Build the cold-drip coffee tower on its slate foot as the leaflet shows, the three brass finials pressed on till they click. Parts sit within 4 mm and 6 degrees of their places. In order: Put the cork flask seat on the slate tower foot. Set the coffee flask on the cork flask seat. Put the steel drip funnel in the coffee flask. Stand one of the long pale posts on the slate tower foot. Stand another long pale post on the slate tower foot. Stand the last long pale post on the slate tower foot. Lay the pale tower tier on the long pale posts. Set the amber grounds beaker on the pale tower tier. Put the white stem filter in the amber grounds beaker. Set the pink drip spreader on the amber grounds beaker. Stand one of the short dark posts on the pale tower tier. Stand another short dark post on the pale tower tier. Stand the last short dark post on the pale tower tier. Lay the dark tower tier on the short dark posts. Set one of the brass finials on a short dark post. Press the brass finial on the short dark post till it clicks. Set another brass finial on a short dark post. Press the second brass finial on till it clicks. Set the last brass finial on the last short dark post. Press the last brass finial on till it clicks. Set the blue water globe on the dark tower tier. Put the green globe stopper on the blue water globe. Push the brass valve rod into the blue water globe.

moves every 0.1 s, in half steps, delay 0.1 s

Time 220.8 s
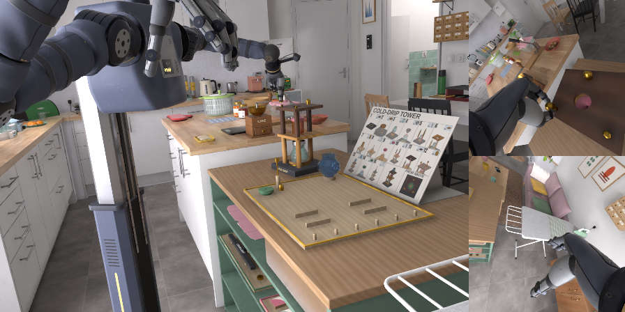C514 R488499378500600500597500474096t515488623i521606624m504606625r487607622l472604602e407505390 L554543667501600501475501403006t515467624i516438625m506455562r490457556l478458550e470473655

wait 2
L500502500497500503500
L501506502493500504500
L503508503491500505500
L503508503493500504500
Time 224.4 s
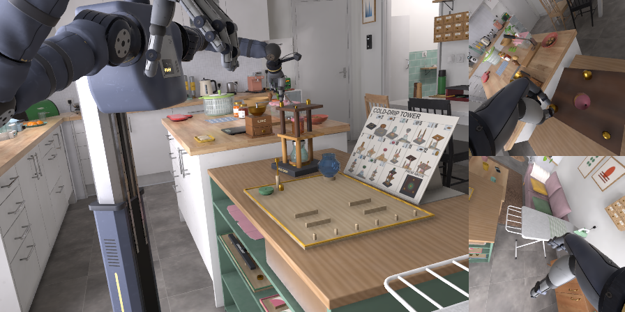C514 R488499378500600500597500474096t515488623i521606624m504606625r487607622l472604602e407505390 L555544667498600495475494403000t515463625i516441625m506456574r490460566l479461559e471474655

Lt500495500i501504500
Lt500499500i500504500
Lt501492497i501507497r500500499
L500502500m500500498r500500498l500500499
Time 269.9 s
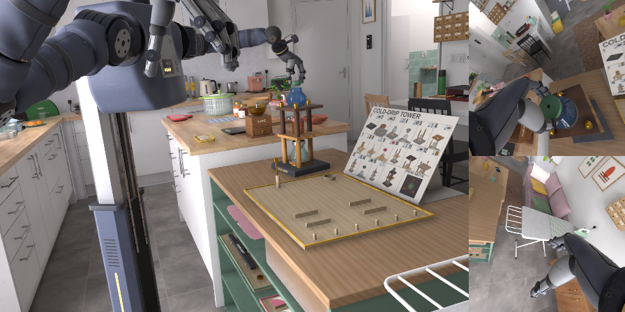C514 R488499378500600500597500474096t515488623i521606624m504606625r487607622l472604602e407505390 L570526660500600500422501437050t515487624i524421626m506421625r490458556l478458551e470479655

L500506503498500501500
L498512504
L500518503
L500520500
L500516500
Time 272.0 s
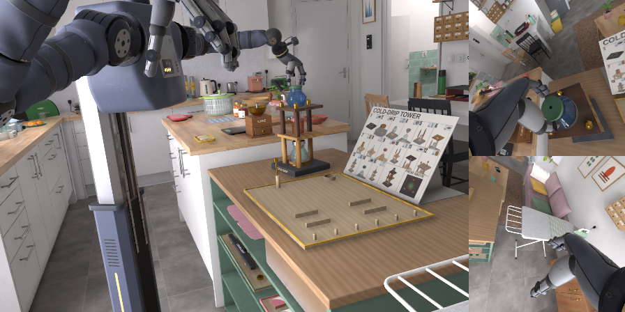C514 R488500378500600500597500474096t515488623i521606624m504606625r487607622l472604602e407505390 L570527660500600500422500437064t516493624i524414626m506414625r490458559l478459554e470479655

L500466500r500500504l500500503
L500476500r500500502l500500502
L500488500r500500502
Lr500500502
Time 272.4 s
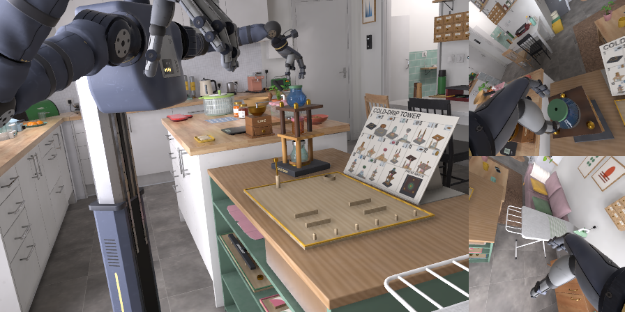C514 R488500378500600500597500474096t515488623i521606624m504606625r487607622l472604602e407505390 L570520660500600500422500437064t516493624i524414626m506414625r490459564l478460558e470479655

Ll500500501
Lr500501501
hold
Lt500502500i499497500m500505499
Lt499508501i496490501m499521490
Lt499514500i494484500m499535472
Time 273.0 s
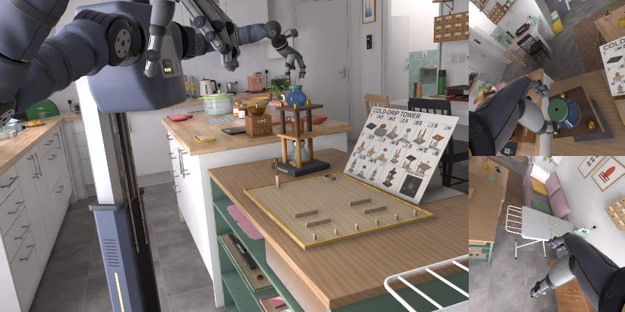C514 R488500378500600500597500474096t515488623i521606624m504606625r487607622l472604602e407505390 L570521660500600500422500437065t515494625i523412626m506417624r490460566l478460559e470479655

Lt500516499i494485498m500535460l501501501
Li495491498m502520462
hold
Lt500502499
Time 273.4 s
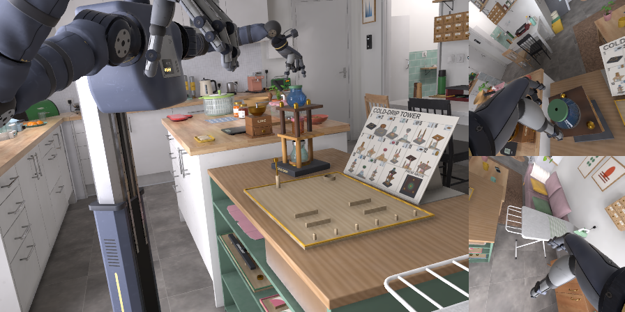C514 R488500378500600500597500474096t515488623i521606624m504606625r487607622l472604602e407505390 L570521660500600500422500437070t515511624i516394624m506456580r490460566l479461560e470479655

Lm500500497
hold
Lt500496501i500502500
L497492497t500485502i500510501
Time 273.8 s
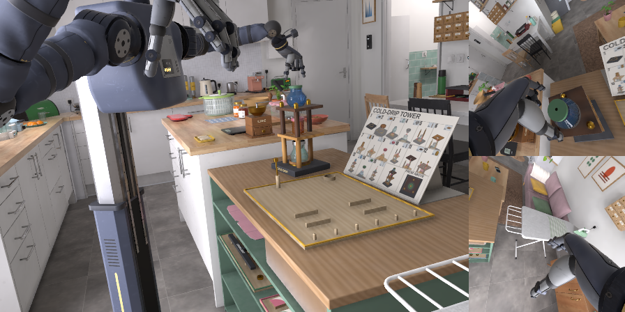C514 R488500378500600500597500474096t515488623i521606624m504606625r487607622l472604602e407505390 L570521660500600500422500437071t515512623i516396624m506456575r490460566l479461560e470479655

L496482493t500483502i500512501
L488486476500502500500t500487500i500509499e491506502
L477500454500506500500t500490499i500509499e483508504
L467520436500512500500t500489500i500511500
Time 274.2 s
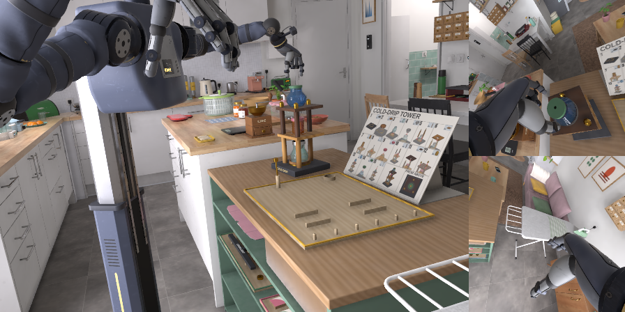C514 R488500378500600500597500474096t515488623i521606624m504606625r487607622l472604602e407505390 L568518656500600500421500438046t515494625i516410625m506456574r490460566l479461560e470479655

L461540426500520500500t500487500i500513500
L459556420500526500500t500489500i500513500
L459560420500530500500t500499500i500502500
L461562423498534501500t501490498i501511498m500500498r500500499l500500498
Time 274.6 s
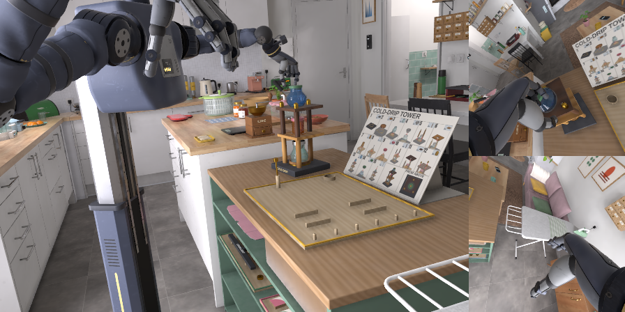C514 R488500378500600500597500474096t515488623i521606624m504606625r487607622l472604602e407505390 L560528640500600500413501452025t515481624i516425625m506456574r490460566l479461560e462479655

Re500498500 L464564426498536501500t500499500i500504500m500501500r500500501l500499500e476502499
L463564429498536501500t499497500i499503500m500500501r500500501l500500501e480504501
L465564430499536498500t500492499i500508499m500500499r500500499l501500500
L465566430499538498500t499501500i499499500m500500499r500500499l500501500
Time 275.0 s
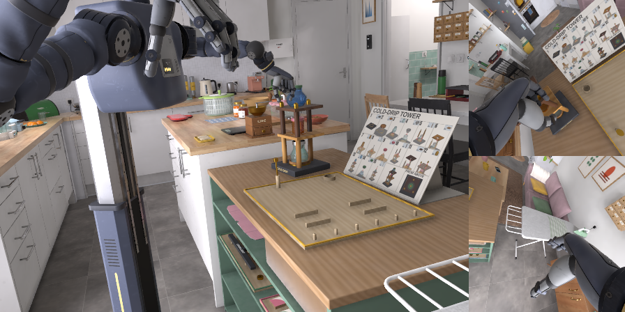C514 R488500378500600500597500474096t515488623i521606624m504606625r487607622l472604602e407505390 L552542624500600500403500476020t515478624i515429625m506457574r490460566l479461560e457479655

L465568430498538501500t500501500m500500501r499500500
L465572430498536501500t500504501m500500501r500500501
L466576432500534500500
L467578436500530500500l500499500
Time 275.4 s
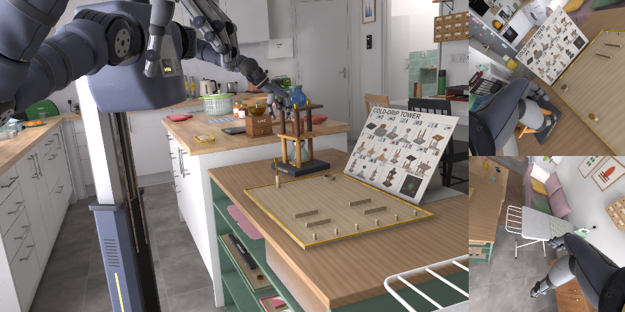C514 R488500378500600500597500474096t515488623i521606624m504606625r487607622l472604602e407505390 L544557609500600500400500504020t515477624i515429625m506457574r490460566l478462559e459478655

L469580442499526498500
L476576453499520498500
L483568467500512500500
L489554481500506500500
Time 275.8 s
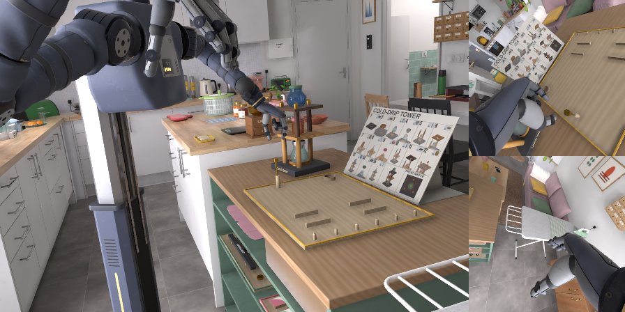C514 R488500378500600500597500474096t515488623i521606624m504606625r487607622l472604602e407505390 L538574597500600500402500522020t515478624i515429625m506457574r490460566l478461559e470481655

L495536491
L499518498
L500506500
hold
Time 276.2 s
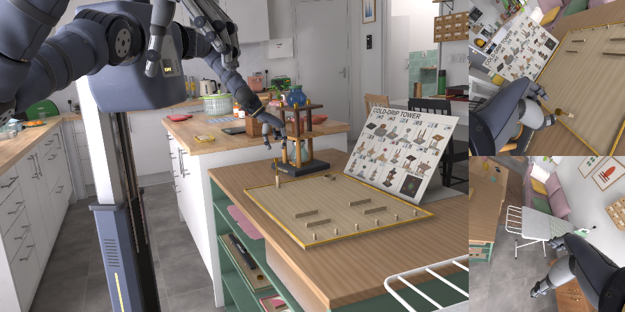C514 R488500378500600500597500474096t515488623i521606624m504606625r487607622l472604602e407505390 L537581595500600500403500523020t515478624i515429625m506457574r490460566l478461559e478483654

hold
L500500500
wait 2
L498506501
L498512501
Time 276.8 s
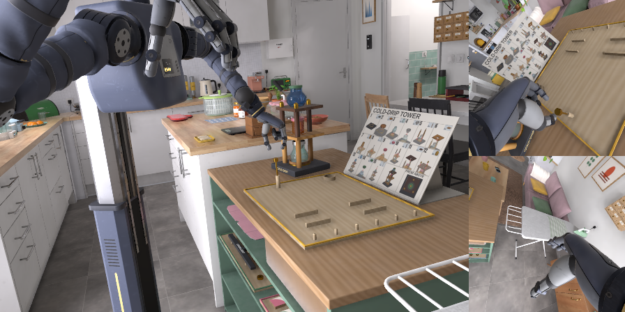C514 R488500378500600500597500474096t515488623i521606624m504606625r487607622l472604602e407505390 L537581595500600500403500523020t515478624i515429625m506457574r490460566l478461559e478483654

L497524503
L497534503
L498538501498502501500
L500536500
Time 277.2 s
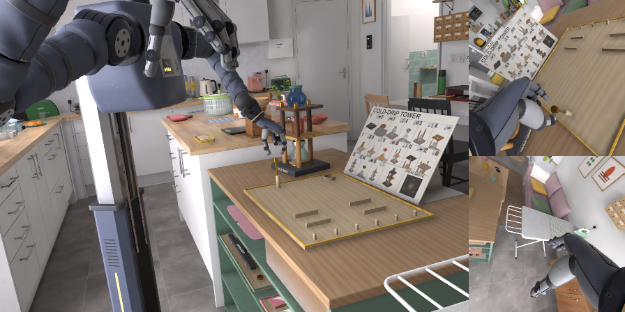C514 R488500378500600500597500474096t515488623i521606624m504606625r487607622l472604602e407505390 L537587595500600500403500523020t515478624i515429625m506457574r490460566l478461559e482484653

L500528500500500500500
L500518500
hold
hold
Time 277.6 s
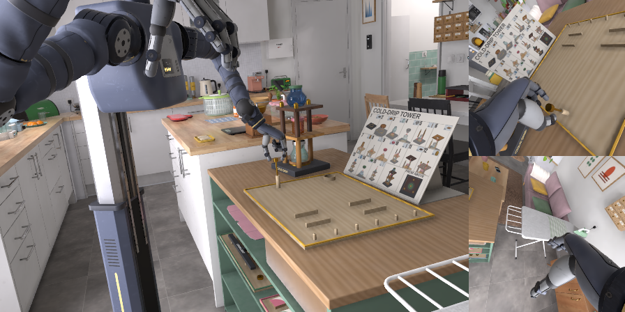C514 R488500378500600500597500474096t515488623i521606624m504606625r487607622l472604602e407505390 L537592595500600500403500524020t515478624i515429625m506457574r490460566l478461559e488485651

hold
L500500500t500491500i500507500
Lt500488500i501511500
Lt500488500i501511500
Lt500499500i500502500
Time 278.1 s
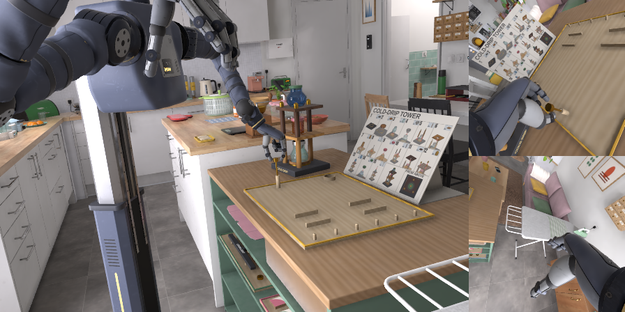C514 R488500378500600500597500474096t515488623i521606624m504606625r487607622l472604602e407505390 L537592595500600500403500524011t515471625i515434625m506457574r490460566l478461559e488485651

Lt500495498i500504498m500500499r500500499l501500499
Lt501491497i501509497m500500497r500500497l501500497
L500494500t501489496i501510497
L499484498t501490497m500500497r500500497l501500497
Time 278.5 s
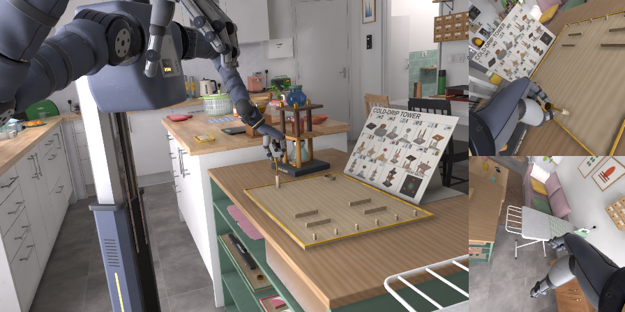C514 R488500378500600500597500474096t515488623i521606624m504606625r487607622l472604602e407505390 L537592595500600500403500524005t515467624i515438625m506457572r490460564l479461558e488485651

L499466498m500500497r500500497l501500498
L500448500m500500497r500500497l500500498
Re500500500 L501430502m500500497r500500497l500500498e442476515
L501412504
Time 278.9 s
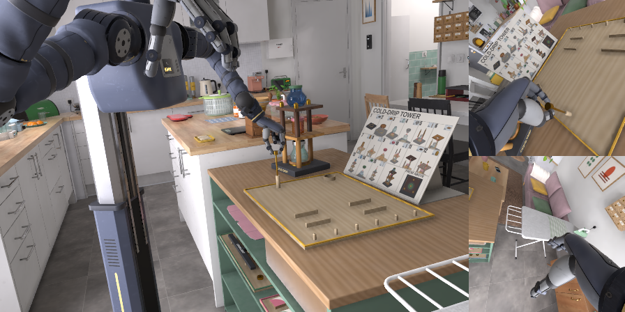C514 R488500378500600500597500474096t515488623i521606624m504606625r487607622l472604602e407505390 L537583595500600500403500524004t515467624i515438625m507456569r490460561l479461555e482483653

L503404510m500500497r500499497l500499498
L509400516500496500500
L513402525500490500500m500500497l500499498
L518406534500486500500m500500497r499499498
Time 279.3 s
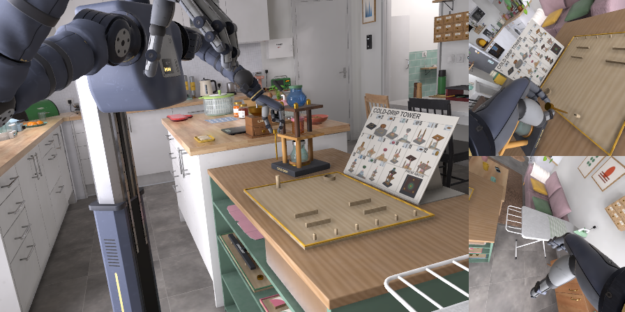C514 R488500378500600500597500474096t515488623i521606624m504606625r487607622l472604602e407505390 L538562598500600500402500521004t515467624i515438625m507456566r490459558l479460553e467476655

L522410542501480502500
L524412547501476502500m500499499l500499499
L527416551498472501500r500498499e469494497
L529418556500470500500e477502498
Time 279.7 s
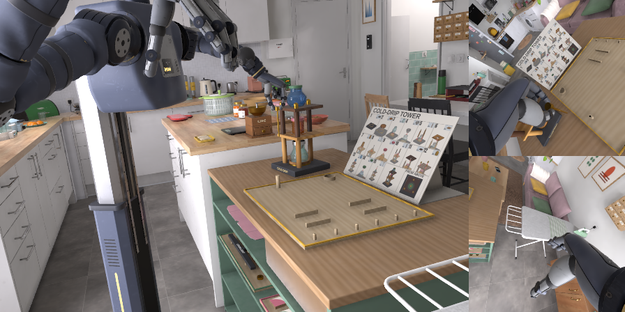C514 R488500378500600500597500474096t515488623i521606624m504606625r487607622l472604602e407505390 L543543608500600500400500506005t515467624i515438625m507456563r490459556l478459551e457471655

L532422559500468500500
L533424561500468500500
L534426563500468500500
L536428564500466500500
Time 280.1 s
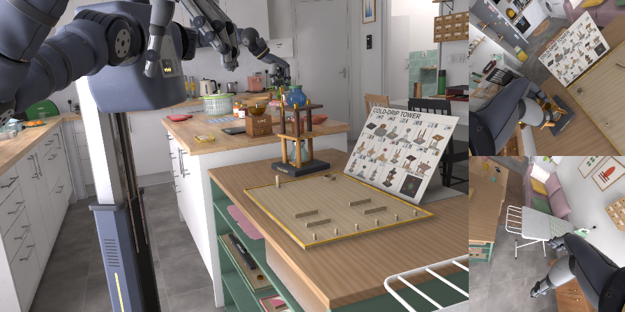C514 R488499378500600500597500474096t515488623i521606624m504606625r487607622l472604602e407505390 L550525621500600500402500482005t515466624i515438625m507455563r490457556l478458551e454471654

L535430567500466500500
L537432568503468500500
L537434568503470500500e541512502
L538434570500470500500e545512501
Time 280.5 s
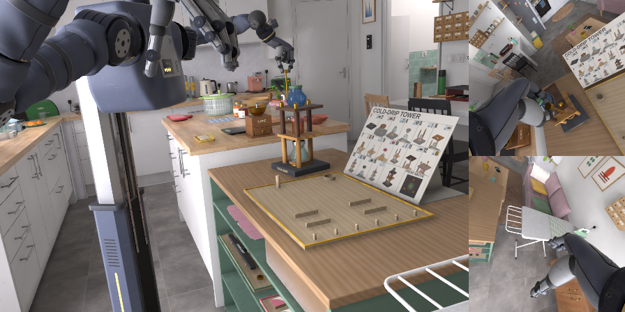C514 R488499378500600500597500474096t515488623i521606624m504606625r487607622l472604602e407505390 L557510635500600500409500458005t515466624i515438625m507455563r490457556l478458551e459471655

L538434570500472500500e550514500
L537438571503476500500
L534446565503482500500
L531460558502486499500
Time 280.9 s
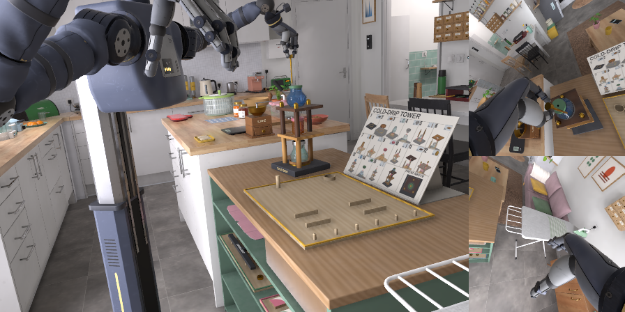C514 R488500378500600500597500474096t515488623i521606624m504606625r487607622l472604602e407505390 L565496651500600500419500442005t515466624i515438625m507455563r490457556l478458551e469474655

L523478543502492499500
L515496530
L507504515
hold
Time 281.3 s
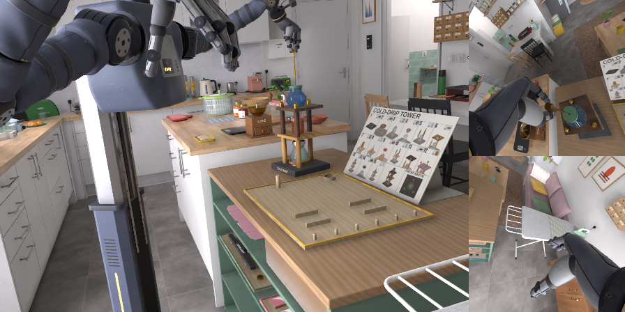C514 R488500378500600500597500474096t515488623i521606624m504606625r487607622l472604602e407505390 L570493659500600500422500438005t515466624i515438625m507455563r490457556l478458551e476475654

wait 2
L500500500
hold
L500500500500498500500
hold
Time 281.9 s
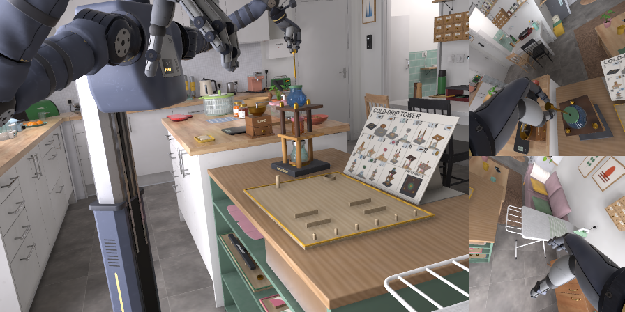C514 R488500378500600500597500474096t515488623i521606624m504606625r487607622l472604602e407505390 L570493659500600500422500438005t515466624i515438625m507455563r490457556l478458551e476475654

hold
hold
L500512500
L500524500
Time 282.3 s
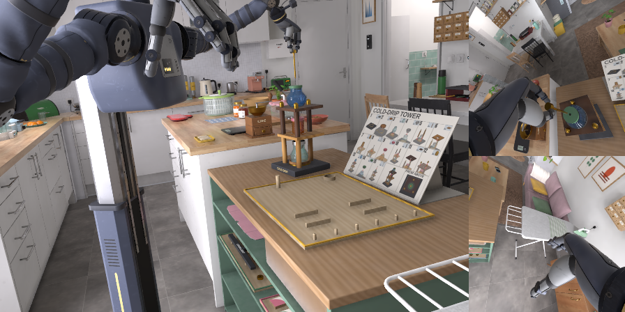C514 R488500378500600500597500474096t515488623i521606624m504606625r487607622l472604602e407505390 L570493659500600500422500437005t515466624i515438625m507455563r490457556l478458551e476475654

L498530501
L498528501503500500500
L500520500
L500510500
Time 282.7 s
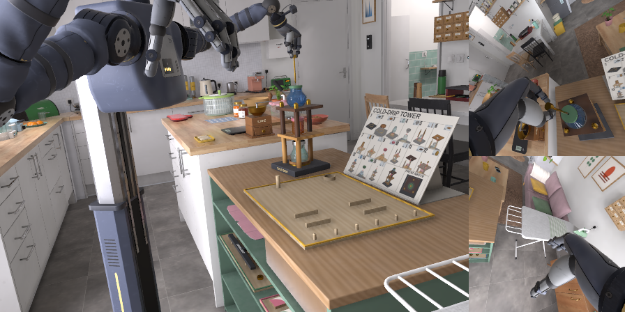C514 R488499378500600500597500474096t515488623i521606624m504606625r487607622l472604602e407505390 L570499660500600501422501437005t515466624i515438625m507455563r490457556l478458551e474475654

L500508500
L500508500
L500508500
L500508500
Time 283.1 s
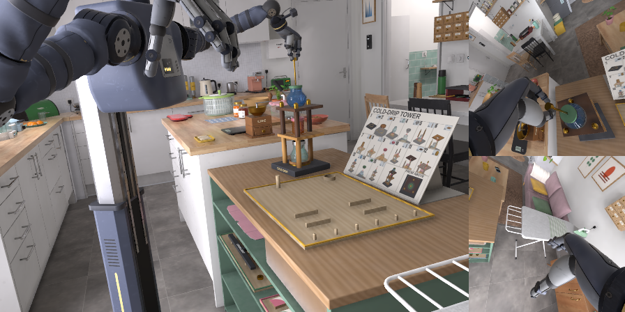C514 R488500378500600500597500474096t515488623i521606624m504606625r487607622l472604602e407505390 L570501660500600502422501437005t515466624i515438625m507455563r490457556l478458551e473475654

Lt500491497i502510497
hold
hold
L499506498
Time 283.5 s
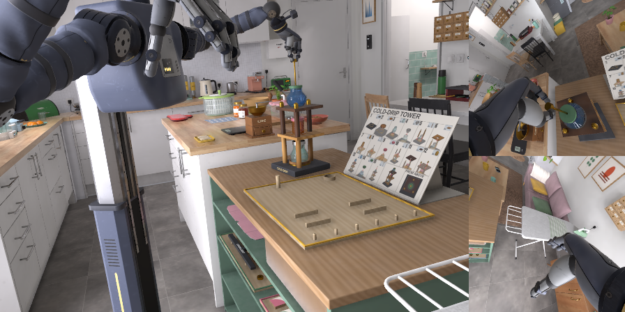C514 R488500378500600500597500474096t515488623i521606624m504606625r487607622l472604602e407505390 L570502660500600502422501437005t515466624i516438625m507455563r490457556l478458551e473474654

L499512498
L499520498
L500526500
L498532501
